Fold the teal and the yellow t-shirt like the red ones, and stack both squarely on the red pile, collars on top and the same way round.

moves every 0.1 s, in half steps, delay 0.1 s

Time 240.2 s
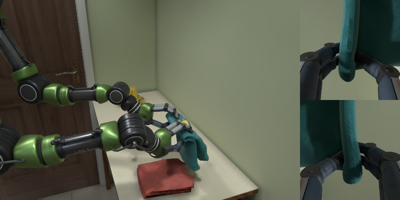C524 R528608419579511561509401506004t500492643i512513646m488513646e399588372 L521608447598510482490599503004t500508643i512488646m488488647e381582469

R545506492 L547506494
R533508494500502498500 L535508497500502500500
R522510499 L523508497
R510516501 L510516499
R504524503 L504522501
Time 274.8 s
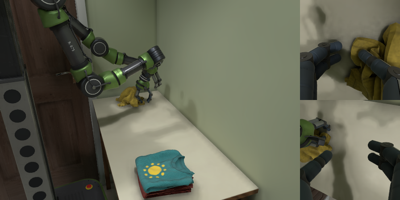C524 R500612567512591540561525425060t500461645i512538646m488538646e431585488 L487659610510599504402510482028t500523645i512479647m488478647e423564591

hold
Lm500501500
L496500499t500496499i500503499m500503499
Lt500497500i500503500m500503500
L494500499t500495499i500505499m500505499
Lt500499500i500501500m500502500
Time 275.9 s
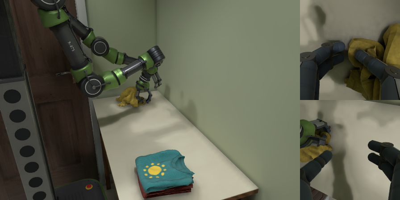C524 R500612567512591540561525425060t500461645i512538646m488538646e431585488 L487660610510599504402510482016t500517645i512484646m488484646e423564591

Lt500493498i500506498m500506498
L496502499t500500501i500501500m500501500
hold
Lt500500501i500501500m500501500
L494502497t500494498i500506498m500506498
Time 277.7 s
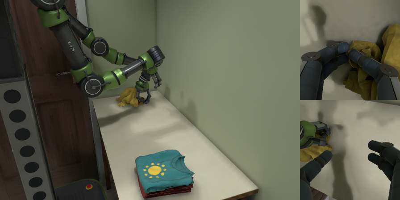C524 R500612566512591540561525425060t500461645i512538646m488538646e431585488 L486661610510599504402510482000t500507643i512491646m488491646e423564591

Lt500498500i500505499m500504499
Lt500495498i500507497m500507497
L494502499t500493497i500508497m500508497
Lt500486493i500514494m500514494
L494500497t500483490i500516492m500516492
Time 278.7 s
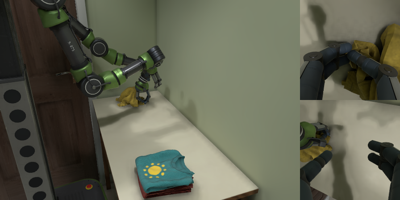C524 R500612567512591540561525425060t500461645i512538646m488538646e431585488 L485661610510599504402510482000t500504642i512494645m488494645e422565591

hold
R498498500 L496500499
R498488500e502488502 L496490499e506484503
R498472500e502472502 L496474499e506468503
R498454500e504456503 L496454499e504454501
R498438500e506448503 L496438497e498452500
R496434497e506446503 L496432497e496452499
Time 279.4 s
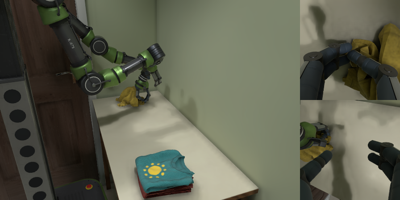C524 R500608567512591540561525425060t500461645i512538646m488538646e431582488 L485658610510599504402510482000t500504642i512495645m488494645e422561591

R496440497e506446503 L496438497e500448500
R498446500e504446503 L498444500e506444503
R500448500e504448503 L498448500e508442503
R500450500e504448503 L498450500e508442503
R498450500e502448502 L498448500e506442503
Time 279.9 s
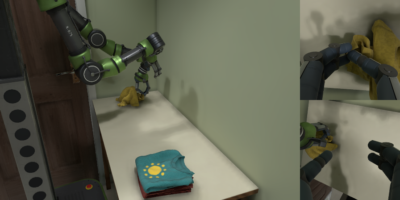C524 R500595567512591540561525425060t500461645i512538646m488538646e431570489 L485645610510599504402510482000t500504642i512495645m488494645e421551591

R496454499e502448500 L496452499e512438504
R496466499e500456500 L496466499e518440504
hold
hold
hold
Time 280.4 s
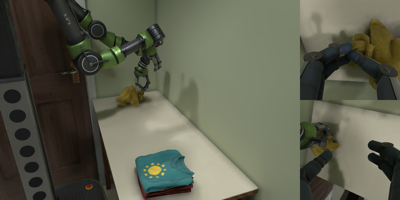C524 R500587567512591540561525425060t500461645i512538646m488538646e431560488 L485637610510599504402510482000t500504642i512495645m488494645e422540591

hold
hold
L496496497
hold
hold
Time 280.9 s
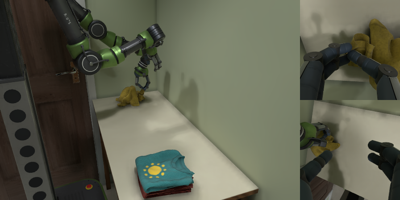C524 R500587567512591540561525425060t500461645i512538646m488538646e431560488 L485637610510599504402510482000t500504642i512495645m488494645e422540591

hold
R498500498 L498496500500498500500
Rt500499500i500501500 L498494500
R497500495502500498500 L496492499500496498500
R493498495503498496500m500501500 L496488499499494496500
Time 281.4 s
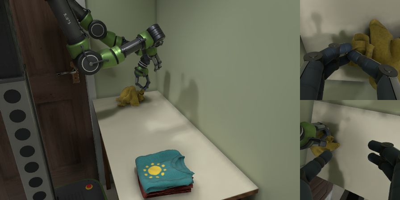C524 R500587566512591540561525425060t500461645i512538646m488538646e431560488 L485637610510599504402510481000t500504642i512495645m488494645e422540591

R491498493505498497500t500499500i500501500 L494486501499490494500
R489498492505496495500t500498500i500502500m500502500 L496482501499488492500
R489500490505496495500 L494480501499486490500
R489500488507496493500t500497500i500503500m500503500 L496476501500484488500
R488502486507496491500t500498500i500502500 L496474501498482488500
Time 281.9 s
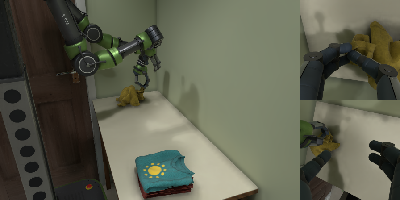C524 R499587565514589543563525427064t500459645i512540646m488539646e428561487 L485633610515599504405515473000t500504642i512495645m488494645e416545590

R486502486509496491500t500497500i500503500m500503500 L496470499498478486500
R484500486510494489500 L496466499498476484500m500515493
R482502483512494489500t500497500i500503500m500503500 L496462501498474484500
R482502481512494487500 L496458501497472481500
R480504481512494487500t500497500i500504500m500504500 L496456499497470481500
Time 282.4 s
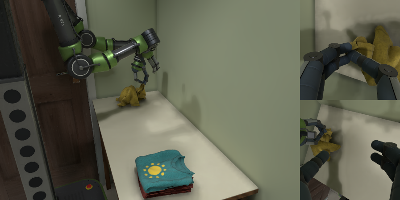C524 R496588562519584550568526431071t500455645i512543646m488543646e423563483 L485627611525597506413525457000t500504642i512495645m488494645e406552589

R482502481512492487500i500503500 L494456499497470481500
R480502481512492487500t500497500i500504500m500504500 L496456499497470479500
R482502481512492487500 L496454499497470479500
R482504481512494487500t500498500 L498454498497468481500
R482502481512494487500 L498452498494466485500
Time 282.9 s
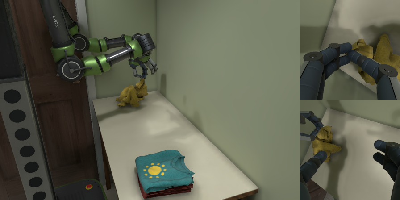C524 R492588558524577559574525438079t500452645i512548646m488548646e416564478 L485617611537592511430536438000t500504642i512495645m488495645e396557587

R482502481512494489500 L498452498489462490500
R482502483512494489500 L501450496485462492500
R484502484510494489500 L501450496483460494500
R484502484510494489500 L501450494481460493500
R484502484510494489500 L503448494481460493500
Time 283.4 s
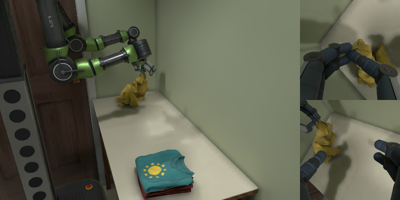C524 R489589555527570566579523443080t500451645i512548646m488548646e409564475 L485606610540591514453533418000t500504642i512495645m488495644e391559586

R484502484510494489500 L503448492483460494500
R484502484512494489500 L503446490483462494500
R484502484512494489500 L501446490483462494500
R484504484510494489500 L503446492483460494500
R484502486510494489500 L503446494483460494500
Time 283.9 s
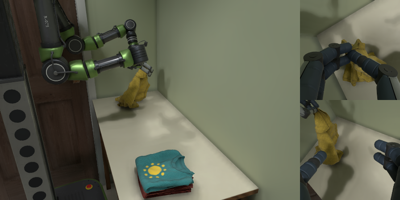C524 R486590552529562573583521449080t500451645i512548646m488548646e404564473 L486595609540591514481523404000t500504642i512495645m488495645e389559586

R486502486510494489500 L503446494483460494500
R486502486510494489500 L503446494483460494500
R486502484510494489500 L503446496483460494500
R484502484509494491500 L502444498482460496500
R484502484509494491500 L502444498482460498500
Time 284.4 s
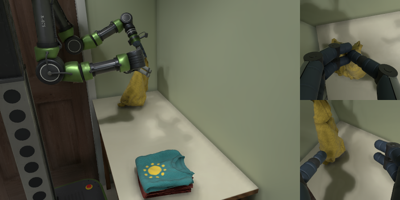C524 R483590549531554578587518454080t500451645i512548646m488548646e399564472 L487584608540591514512510401000t500504642i512494645m488495644e388560586

R486502486509496491500 L502442500482460498500
R486502486510496489500 L502442500482460500500
R486504486510494489500 L504442501484460500500
R484504486509494491500 L504442501484460500500
R486502486509494491500 L504442499484460500500
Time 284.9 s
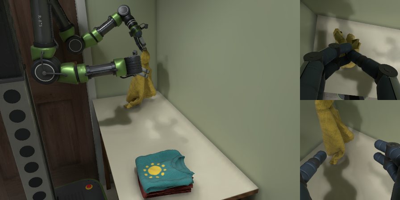C524 R481591546531546583590515459080t500451645i512548646m488548646e395564471 L488571608536592513541497409000t500504641i512494645m488496644e389559587

R486502486509494491500 L504440501484460500500
R486502484510494489500 L504440501484460500500
R486502486509496491500 L502442500484460500500
R486502486509496491500 L502442500484458500500
R486502486509494491500 L502442500482458500500
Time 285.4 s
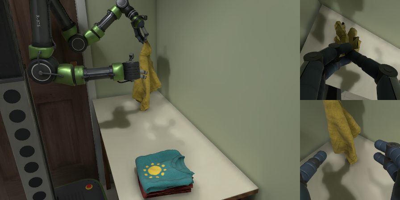C524 R478591543530538587592511463080t500451645i512548646m488548646e393563472 L489559608532594512567487427000t500504641i512494645m488496644e393558588

R486502486510494489500 L502442502484460500500
R486502486510494489500 L500444502484460500500
R488502486509496491500 L500444502486460502500
R486502486509494491500 L500446502488458502500
R486502486509494491500 L500446502490460503500
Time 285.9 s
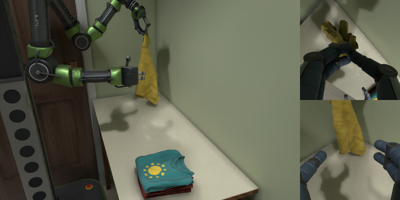C524 R475591540529529591594507468080t500451645i512548646m488548646e391563472 L490547609528596510586480452000t500504641i512494645m488496644e398556589

R487502488507496491500 L499450504490462503500
R487502488507496493500 L497454504491464505500
R489502490507496493500 L497458504491466505500
R489502490507496495500 L497462504494470503500
R491500493505496495500 L497466506494474503500
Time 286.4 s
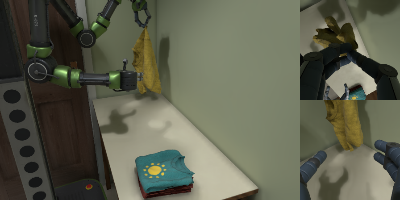C524 R473592538527522594596503471080t500451645i512548646m488548646e390563473 L490537610522597510596480480000t500504641i512494645m488496644e406552590

R493500493505498495500 L497470504494478501500
R493500493503498494500 L497474504494480501500
R493500495503498496500 L498480502496484501500
R495500495502498498500 L498484502498488502500
L496488501498492502500
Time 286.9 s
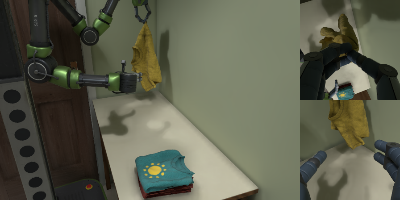C524 R472592536526518595596501473080t500451645i512548646m488548646e390563473 L490531611520598509598481496000t500504641i512494645m488496644e411549591

R498500498502500498500
hold
L498498500500498500500
R496498499
hold
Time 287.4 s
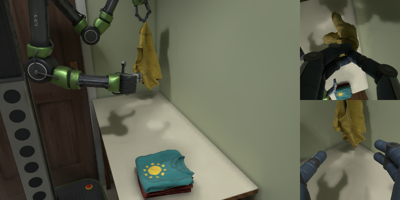C524 R472592536526517595596500473080t500451645i512548646m488548646e390563473 L490530611519598508598481499000t500504641i512494645m488496644e412548591

hold
hold
hold
hold
hold
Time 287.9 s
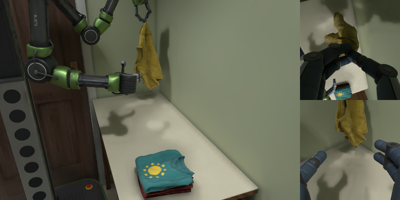C524 R472592536526517595596500473080t500451645i512548646m488548646e390563473 L490530611519598509598481499000t500504641i512494645m488496644e412548591

hold
hold
hold
hold
hold
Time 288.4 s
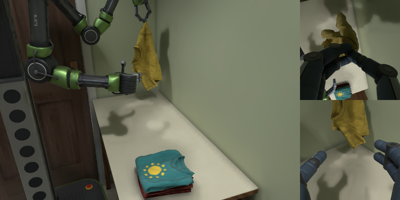C524 R472592536526517595596500473080t500451645i512548646m488548646e390563473 L490530611519598509598481499000t500504641i512494645m488496644e412548591

hold
hold
hold
hold
hold
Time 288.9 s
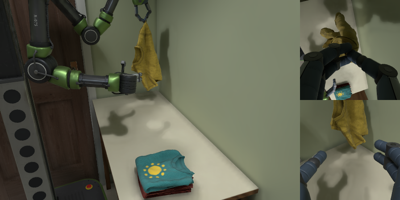C524 R472592536526517595596500473080t500451645i512548646m488548646e390563473 L490530611519598509598481499000t500504641i512494645m488496644e412548591

hold
hold
hold
hold
hold
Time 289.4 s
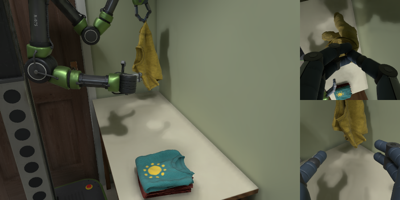C524 R472592536526517595596500473080t500451645i512548646m488548646e390563473 L490530611519598509598481499000t500504641i512494645m488496644e412548591

hold
hold
hold
hold
hold
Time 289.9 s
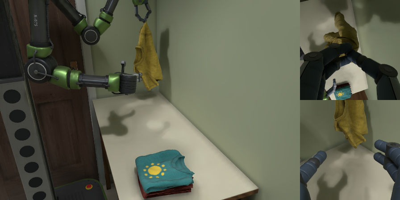C524 R472592536526517595596500473080t500451645i512548646m488548646e390563473 L490530611519598509598481499000t500504641i512494645m488496644e412548591

hold
hold
hold
hold
hold
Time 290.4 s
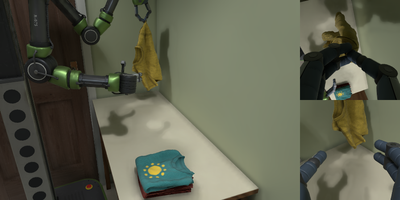C524 R472592536526517595596500473080t500451645i512548646m488548646e390563473 L490530611519598509598481499000t500504641i512494645m488496644e412548591

hold
hold
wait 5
B498499499
B489497497
B476495493
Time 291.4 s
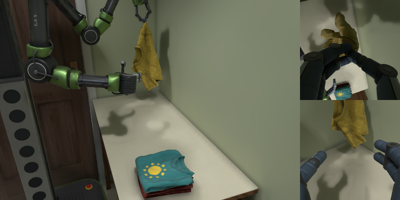C524 R471592536526517595596500473080t500451645i512548646m488548646e390563473 L490531610519598508598482499000t500504641i512494645m488496644e412548590

B462492488
B451489484
B443487483
B440486482
B441487482
